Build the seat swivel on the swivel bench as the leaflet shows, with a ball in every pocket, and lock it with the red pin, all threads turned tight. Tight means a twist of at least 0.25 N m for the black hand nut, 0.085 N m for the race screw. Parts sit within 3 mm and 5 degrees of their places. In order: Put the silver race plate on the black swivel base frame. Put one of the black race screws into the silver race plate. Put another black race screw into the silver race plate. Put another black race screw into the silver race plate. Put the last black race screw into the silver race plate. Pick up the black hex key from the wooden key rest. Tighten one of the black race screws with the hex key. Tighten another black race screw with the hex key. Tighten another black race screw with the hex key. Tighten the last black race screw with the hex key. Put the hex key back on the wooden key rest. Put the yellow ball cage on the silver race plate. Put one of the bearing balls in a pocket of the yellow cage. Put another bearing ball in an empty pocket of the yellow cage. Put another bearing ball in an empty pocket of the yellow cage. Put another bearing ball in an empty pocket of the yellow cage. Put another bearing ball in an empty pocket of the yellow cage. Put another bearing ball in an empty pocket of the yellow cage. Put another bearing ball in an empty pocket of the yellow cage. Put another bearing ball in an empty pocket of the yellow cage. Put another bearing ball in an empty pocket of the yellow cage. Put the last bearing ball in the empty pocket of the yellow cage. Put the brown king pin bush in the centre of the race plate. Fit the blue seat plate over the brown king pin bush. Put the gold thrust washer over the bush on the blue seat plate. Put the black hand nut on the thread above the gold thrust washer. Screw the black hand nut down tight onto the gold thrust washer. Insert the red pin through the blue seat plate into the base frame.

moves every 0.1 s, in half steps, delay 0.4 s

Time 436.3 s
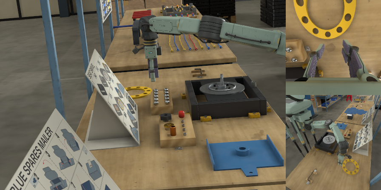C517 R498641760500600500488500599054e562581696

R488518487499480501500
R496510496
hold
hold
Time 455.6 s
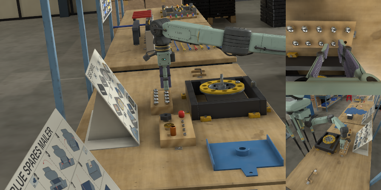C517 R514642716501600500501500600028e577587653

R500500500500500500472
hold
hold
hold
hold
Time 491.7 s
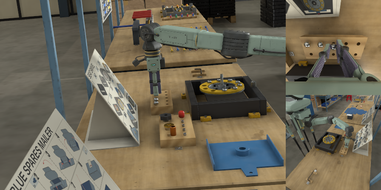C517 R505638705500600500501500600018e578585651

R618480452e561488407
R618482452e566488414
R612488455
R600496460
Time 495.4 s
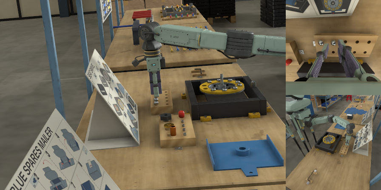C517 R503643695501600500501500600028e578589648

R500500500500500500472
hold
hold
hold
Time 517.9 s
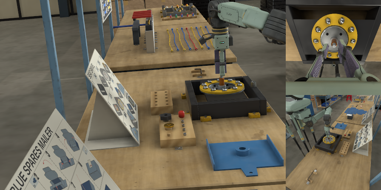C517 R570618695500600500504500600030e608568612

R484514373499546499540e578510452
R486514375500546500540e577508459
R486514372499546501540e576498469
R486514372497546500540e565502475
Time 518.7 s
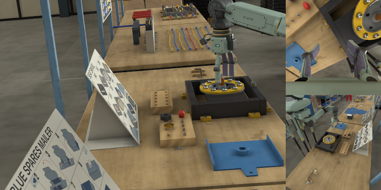C517 R564617644500600500563500578089e637578592

R484514373497546500500e520500496
R486514375497546500500e508514494
R486524378499544501500
R483538381499544501500
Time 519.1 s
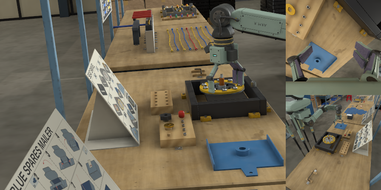C517 R561620613500600501587499549120e645579589

R486564396497538500500
R490586418497530500500
R493600445499520501500
R494602471499512501500
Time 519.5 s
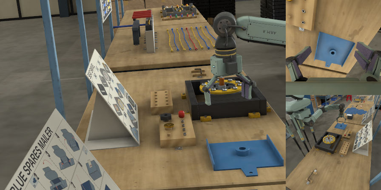C517 R558624589500600501598500520120e645584587

R497580489
R499550499
R499524501
hold
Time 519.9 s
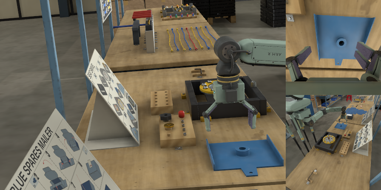C517 R556645573500600501600500500120e645595586

hold
hold
hold
R499502501
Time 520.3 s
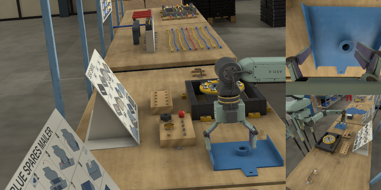C517 R556652572500600500600500499120e645598585

R495504503500502500500
R492506506
R496506504
R499506501
R500506500
R500508500
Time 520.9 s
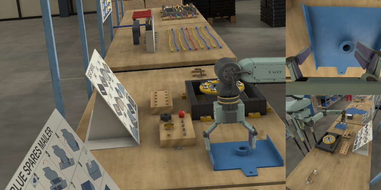C517 R555653573500600500600500499120e644598585

R500510500
R499514501
R499512501
R499512501
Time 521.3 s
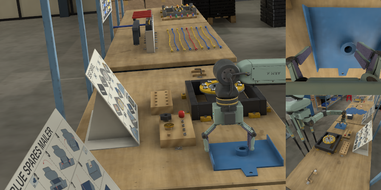C517 R555654573500600500600500499120e644599585

R499512501
R500500500500500500500
hold
hold
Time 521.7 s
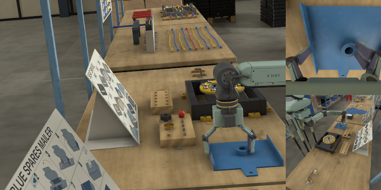C517 R555656573500600500600500498120e644600585

hold
hold
hold
R499492501
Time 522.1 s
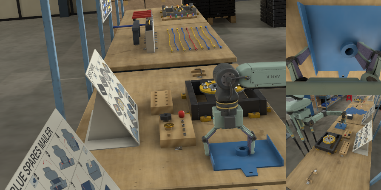C517 R555656573501600500600499498120e644600585

R499484501
R499478501499500501500
R500478500
R500488500
hold
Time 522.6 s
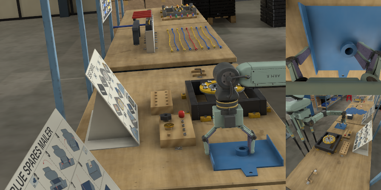C517 R555655573500600500600500498120e644599585

hold
hold
hold
hold
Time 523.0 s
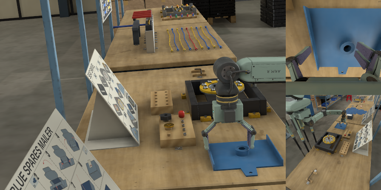C517 R555652573500600500600500498120e644598585

hold
R501500499
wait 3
R501502499
R500504497
R500506497
R500506500
R501506501
R500508500
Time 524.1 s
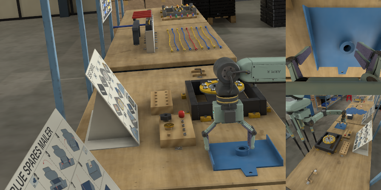C517 R555652573500600500600500498120e644598585

R500510500
R500512500
R501514501
R501512501
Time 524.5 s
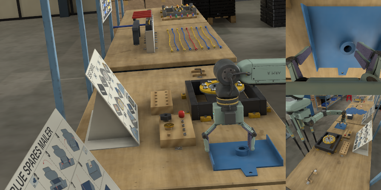C517 R555654573499600500600501498120e644599585

R501512499
R501512499
R501510499
hold
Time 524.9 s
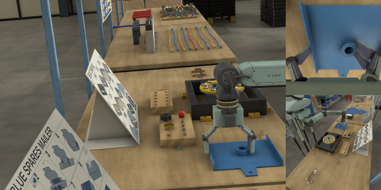C517 R555656573499600500600501498120e645600585

hold
R500500500500500500490
R500500500500500500490
R500500500500500500490
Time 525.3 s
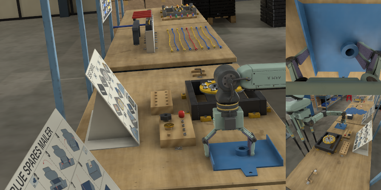C517 R555658573500600500600500498120e644601585

hold
hold
hold
hold
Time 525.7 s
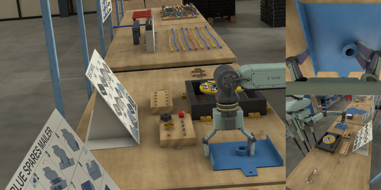C517 R555658573500600500600500499120e644601585

hold
hold
R501496499
R501490499
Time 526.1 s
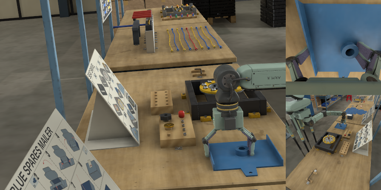C517 R555658573500600500600500499119e644601585

R501484499
R501480499
R500478500
R501482501
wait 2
R501478501
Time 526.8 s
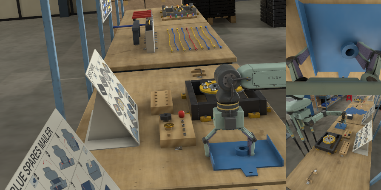C517 R555657573498600500600502499119e646600585

R503466503
R503448511500496494500
R504428525500490494500
R507428552500480494500
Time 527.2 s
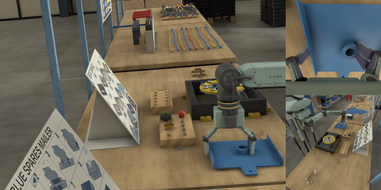C517 R555656573498600500600502498119e646600585

R511442574500472494500
R512458589500468494500
R515462594501466496500
R515464597501464496500
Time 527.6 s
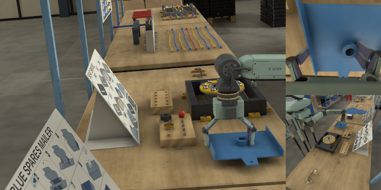C517 R555646577498600500600502505119e646594585

R514464593501466496500
R512464594503468494500
R514464596503466494500
R514462596503466497500
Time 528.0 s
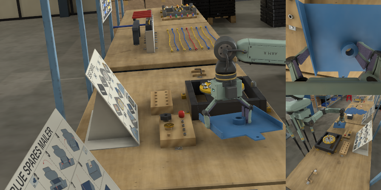C517 R558638599499600499594501535119e648588586

R514462598503466497500
R514464596504466496500
R514464596504466496500
R512464594504466496500
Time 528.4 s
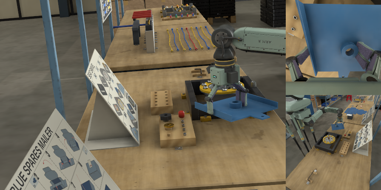C517 R561632619499600499580501559119e646582588

R513462597505464497500
R513462597505466497500e466474520
R512464594505468497500e453498517
R512464594505466497500e449502518
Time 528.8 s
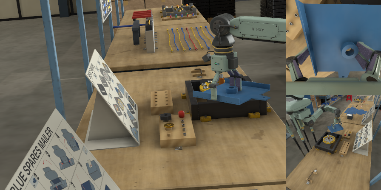C517 R564627637500600499564501577119e640573592

R513464597505464497500e442504523
R512464594504466498500e445498526
R512468594507466498500e441502530
R512480583507472498500e451502528
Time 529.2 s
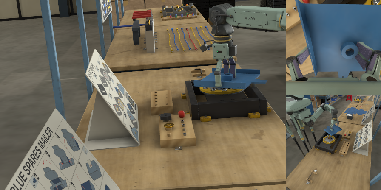C517 R566621657500600500540500592119e631569597

R509494567507478498500e456512522
R507510546506484500500e461530511
R504524528506490500500
R502532515
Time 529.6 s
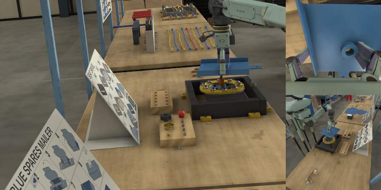C517 R569616679500600500511500599119e619568604

R502530507
R500524503506500500500
R500514500
R500502500
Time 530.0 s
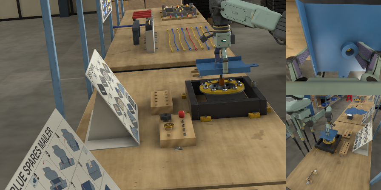C517 R570623686500600500501500600119e612572607

hold
hold
hold
R501488501506500500500
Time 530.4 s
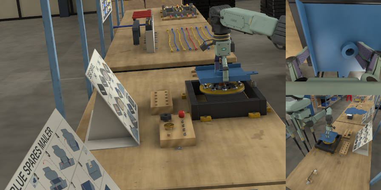C517 R570628687500600501501499600119e611574606

hold
R501490501506500500500
hold
R501490499506500500500
R501492499
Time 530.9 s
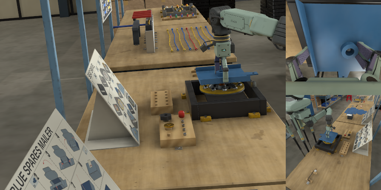C517 R570628687500600501501499600119e612574606

R503496500
R501498501
R501498501
R500496500
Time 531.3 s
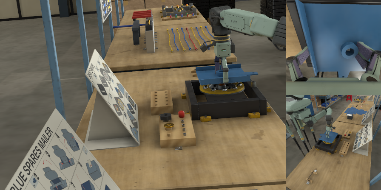C517 R570628687500600502501498600119e612575606

R501496499
R500498500
R501500501
R501500501
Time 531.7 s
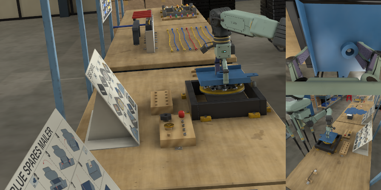C517 R571630687500600502501498600119e612576606

R503500500506500500500
R503500500
R500500500
R500498500
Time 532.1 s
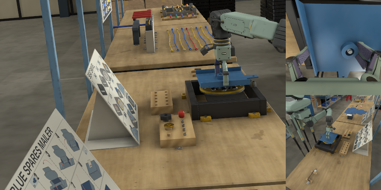C517 R570632687500600502501498600119e611576605

R501496501
R503496500
R501496501
R500498500
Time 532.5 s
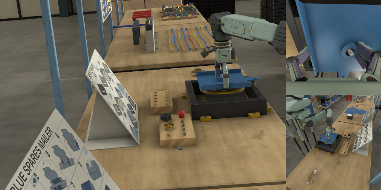C517 R570634687500600502501498600119e611578605

R500500500
R501490501
R501490501
hold
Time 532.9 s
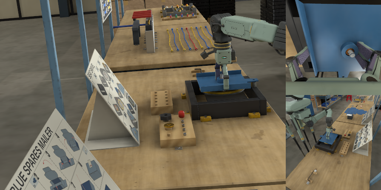C517 R570635687500600502501498600119e611578605

hold
hold
hold
R501492499503500500500
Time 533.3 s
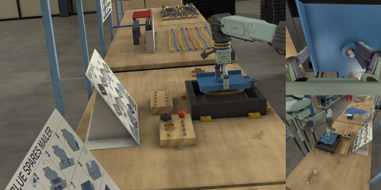C517 R570635687500600502501498600119e611578605

R501502499499500501510
R501502501
hold
R500502500501500499500
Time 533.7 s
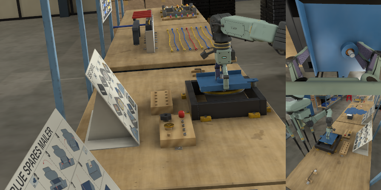C517 R570635687500600502501498600119e611578605

R501500499
R500490500
R500482500
R500478500497500500500
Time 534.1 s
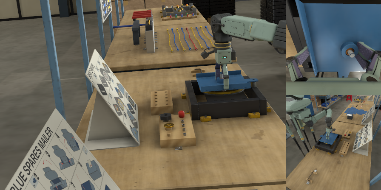C517 R571635687500600501501499600120e611577605

R500476500
R500472500
R500464500
R497438497500502500500
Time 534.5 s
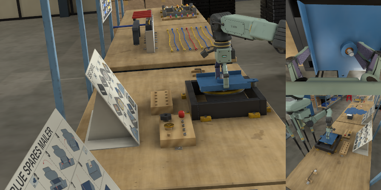C517 R571633687500600501501499600120e611576606

R492420491500508500460
R468436464500530500460
R442470432500554500460
R427506416499566499460
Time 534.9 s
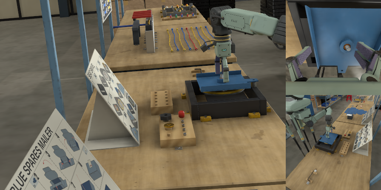C517 R571625687500600500501500600120e612572607

R421524411499570499460e506532481
R421532411500572500460e506522487
R424534411499572501460e508510491
R423534409499572501460e500516494
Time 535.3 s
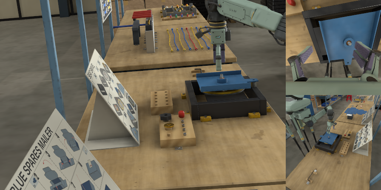C517 R562614677500600501529499596106e613576604

R421532411497572503500e489528498
R423534412499572501500e482532502
R421536411499572501500e484512509
R421534411500572503500e478504515
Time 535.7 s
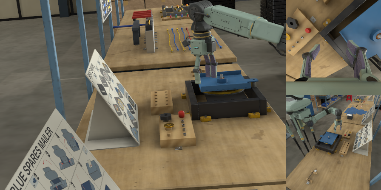C517 R545621658501600501575499567070e613580602

R421532408499572504500
R429532418497566503500
R436532427497560503500
R456530453499540501500
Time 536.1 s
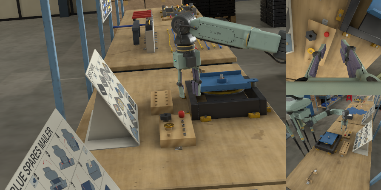C517 R526629636501600501599499512044e609584605

R479528479499518501500
R491518492
hold
R500502500
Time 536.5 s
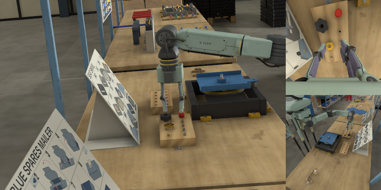C517 R513635621501600501596499471044e601589610

hold
hold
hold
R499514501
